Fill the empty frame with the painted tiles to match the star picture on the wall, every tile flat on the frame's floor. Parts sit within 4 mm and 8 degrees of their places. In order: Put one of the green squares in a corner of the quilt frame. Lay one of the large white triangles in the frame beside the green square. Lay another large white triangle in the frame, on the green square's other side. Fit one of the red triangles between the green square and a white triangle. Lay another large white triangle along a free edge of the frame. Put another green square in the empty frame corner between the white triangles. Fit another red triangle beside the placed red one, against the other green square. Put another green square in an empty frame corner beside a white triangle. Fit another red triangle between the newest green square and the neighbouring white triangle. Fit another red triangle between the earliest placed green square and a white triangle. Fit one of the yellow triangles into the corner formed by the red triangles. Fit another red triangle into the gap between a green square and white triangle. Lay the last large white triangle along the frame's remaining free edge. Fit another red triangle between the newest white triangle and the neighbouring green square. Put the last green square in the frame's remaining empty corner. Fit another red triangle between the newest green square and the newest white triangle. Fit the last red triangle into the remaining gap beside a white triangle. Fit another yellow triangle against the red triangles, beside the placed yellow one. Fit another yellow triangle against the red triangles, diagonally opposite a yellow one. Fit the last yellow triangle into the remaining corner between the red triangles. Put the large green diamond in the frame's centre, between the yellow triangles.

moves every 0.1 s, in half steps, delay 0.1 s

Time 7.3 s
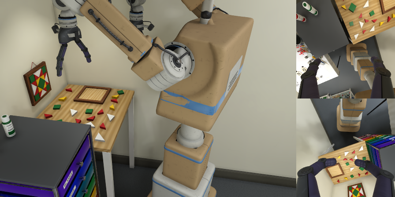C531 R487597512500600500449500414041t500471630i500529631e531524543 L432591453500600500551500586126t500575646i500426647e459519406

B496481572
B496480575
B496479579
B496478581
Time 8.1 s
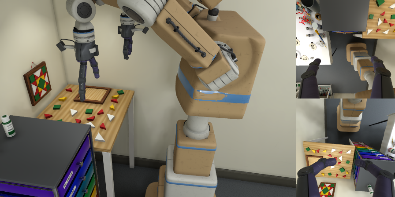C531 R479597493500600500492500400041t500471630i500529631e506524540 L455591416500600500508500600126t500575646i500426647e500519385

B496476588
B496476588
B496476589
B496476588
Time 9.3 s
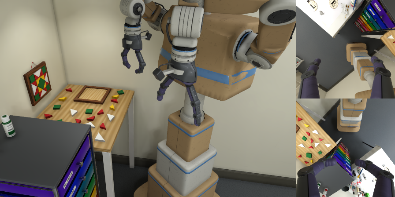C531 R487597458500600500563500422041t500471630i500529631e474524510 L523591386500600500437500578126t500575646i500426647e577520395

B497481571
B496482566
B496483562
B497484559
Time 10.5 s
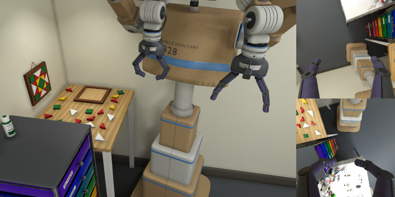C531 R503597443500600500591500459041t500471630i500529631e468524484 L568591396500600500409500540126t500575646i500426647e612519428

B499497511
B499499506
hold
hold
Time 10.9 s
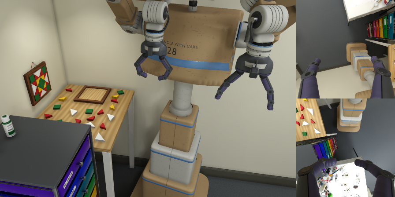C531 R505597443500600500593500463041t500471630i500529631e468524482 L571591398500600500407500537126t500575646i500426647e614519432

hold
hold
hold
R495500503501500497500
R489504502500502493500
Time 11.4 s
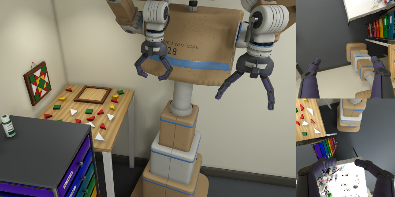C531 R505597443500600500593500463041t500471630i500529631e468524482 L572591398500600500407500537126t500575646i500426647e614519432

R480512499501504487500
R466520496502508482500e440540492
R453530495503512476500e422558494
R440542496503516472500e404574503
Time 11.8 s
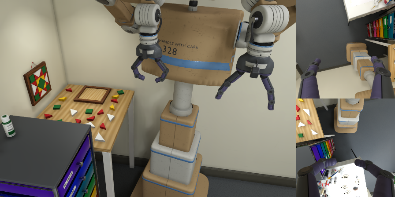C531 R502599442508600501591493460041t500471630i500529631e460528481 L572591398500600500407500537126t500575646i500426647e614519432

R428554500503520472500e397582518
R413566507503524472500e394594532
R400580518504530473500e393608549
R388594533505536478500e401614568
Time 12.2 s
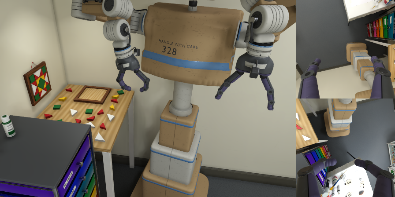C531 R487611441529596501582476447041t500471630i500529631e438545485 L571591398500600500407500537126t500575646i500426647e614519432

R380602550506540484500e408606589
R376604570508540490500e424594603
R377600586509540499500e442576612
R381596603512540504500e456560615
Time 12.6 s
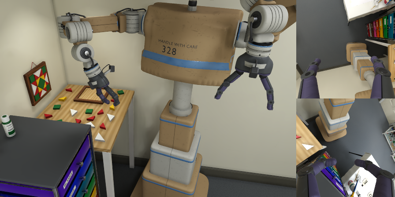C531 R462632450541591496560469426041t500471630i500529631e418568503 L571591398500600500407500537126t500575646i500426647e614519432

R389584614513536508500e468542612
R403568614513530513500e482526603
R416552608514526514500e491514588
R433536595513520513500e497502572
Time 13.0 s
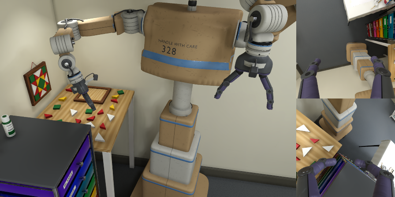C531 R438651472535593494540479411041t500471630i500529631e410577529 L571590398500600500407500537126t500575646i500426647e614519432

R451524578510514512500e499498553
R469512554508510509500
R486502526
R497500509
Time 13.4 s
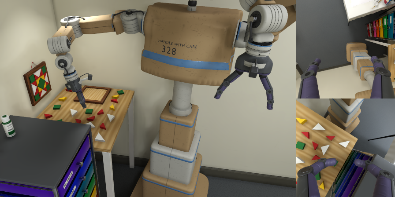C531 R426657489527596497530488405041t500471630i500529631e410577541 L571591398500600500407500537126t500575646i500426647e614520432

hold
hold
hold
hold
hold
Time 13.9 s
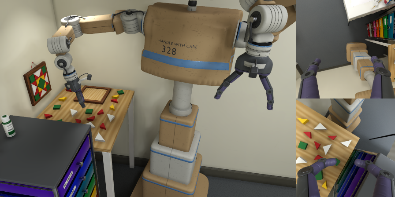C531 R425658490527596498530490405041t500471630i500529631e410577542 L571591398500600500407500537126t500575646i500426647e614520432

R507496500
R507494500
hold
R503496501
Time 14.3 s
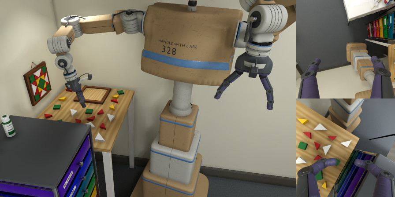C531 R425657489527596498530489405041t500471630i500529631e410577542 L571591398500600500407500537126t500575646i500426647e614520432

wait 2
R502500503501502502500
R495514511501504504500
R485534524500510507500
R473552542501516512500
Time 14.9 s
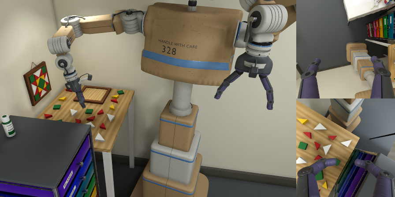C531 R425659490525597498529490405041t500471630i500529631e410577542 L571591398500600500407500537126t500575646i500426647e614520432

R462562559501518516500e507508543
R453566574504520521500e508508545
R447558580505520523500e508496545
R450544576505518523500e507490536
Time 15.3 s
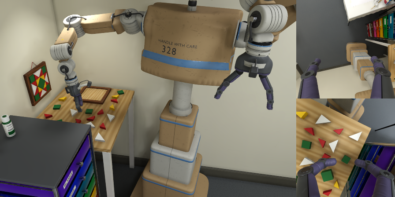C531 R416672501515599497517495402042t500471630i500529631e411578551 L571591398500600500407500537126t500575646i500426647e614520432

R459530565504514521500e506490527
R474514544503508515500
R490504521
R500498507
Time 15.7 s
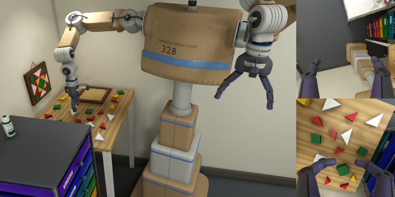C531 R407680514501600500508499400042t500471630i500529631e412576557 L571591398500600500407500537126t500575646i500426647e614520432

R503496501501500502500
hold
hold
hold
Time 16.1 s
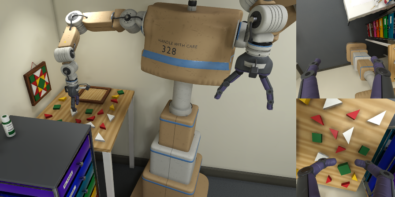C531 R406680515500600500507500400042t500471630i500529631e412576557 L571591398500600500407500537126t500575646i500426647e614520432

hold
R502504496498490501500
R501512487498478501500
R500526471500456500500
R498540453501432502500
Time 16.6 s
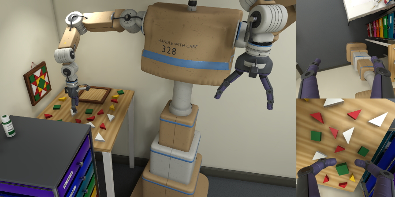C531 R406681514500600500515500401042t500471630i500529631e412578556 L571591398500600500407500537126t500575646i500426647e614520432

R499552443501416502500
R498556439498408501500
R499554441498408501500
R499552443498412501500
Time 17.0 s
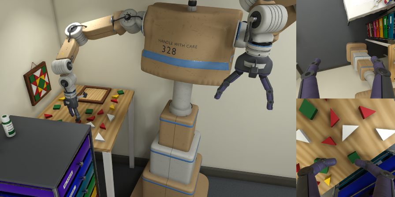C531 R405692503501600500566500424042t500471630i500529631e413590546 L571591398500600500407500537126t500575646i500426647e614520432

R500538457499432503500
R501522473499456503500
R501510487499478503500
hold
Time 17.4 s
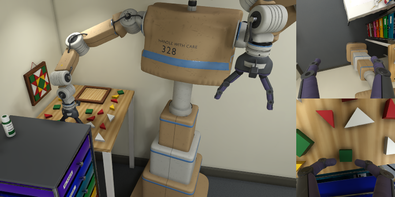C531 R405701493500600500594500466042t500471630i500529631e415597535 L571591398500600500407500537126t500575646i500426647e614519432

hold
hold
R502506503500500500500
R502516503
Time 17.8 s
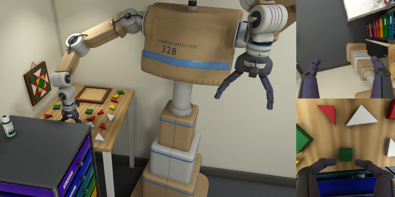C531 R405702492500600499595500469042t500471630i500529631e415598534 L571591398500600500407500537126t500575646i500426647e614519432

R504522502
R502522503
R504518502
R504510502
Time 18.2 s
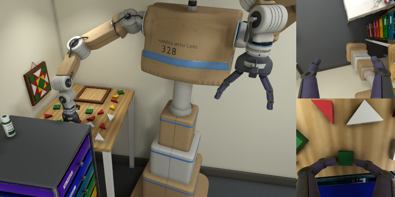C531 R405707493500600500595500469042t500471630i500529631e417601533 L571591398500600500407500537126t500575646i500426647e614519432

R503502501
hold
hold
Rt500506500i500495500
hold
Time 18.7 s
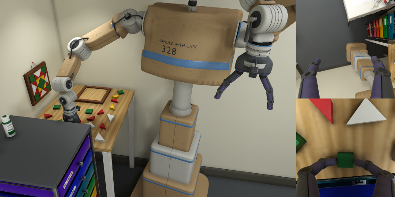C531 R405708493500600500595500469041t500471630i500528631e418602532 L571591398500600500407500537126t500575646i500426647e614519432

Ri500495500
Rt500502500i500495500
Rt500499499i500497499
Rt500501498i500494497
Rt500504497i500492496
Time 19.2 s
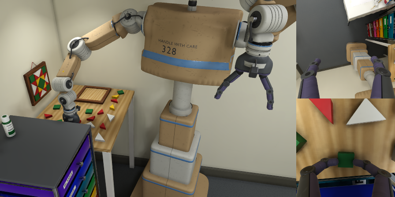C531 R405708493500600500595500469033t500475631i500524631e417602532 L571591398500600500407500537126t500575646i500426647e614519432

hold
R503490501t500506498i500491497
R503478501
R504462509
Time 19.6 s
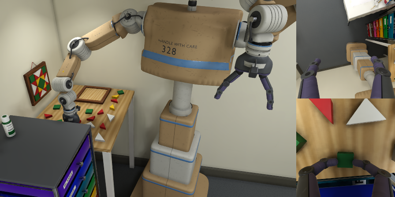C531 R405708493500600500595500469033t500474630i500524631e417602532 L571591398500600500407500537126t500575646i500426647e614519432

R508450526
R515454555502498499500
R521472589502496499500
R526488615499494498500
